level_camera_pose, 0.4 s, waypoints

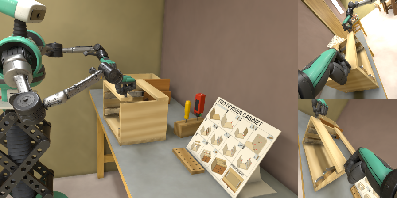R -90 385 1282, 17 94 31, 44 -35 83, 0, tips 21 44 81, 17 49 125, 6 44 74, -10 40 66, -22 39 60. L -223 393 1635, 17 95 -28, -51 33 80, 0, tips 21 -44 80, 17 -48 125, 6 -43 75, -10 -40 66, -22 -39 59. Base. Camera 646, 2 30 95, 100 -5 0
R477596570517594531544465583000t500500500i500500500m500500500r500500500l500500500 L444598659517595472449533580000t500500500i500500500m500500500r500500500l500500500 B500500500

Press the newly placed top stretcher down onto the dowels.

R478597571515594529544467584000t501501500i501497499l501500500 L445598659517595472449533580000t500499500i500499501m500501500
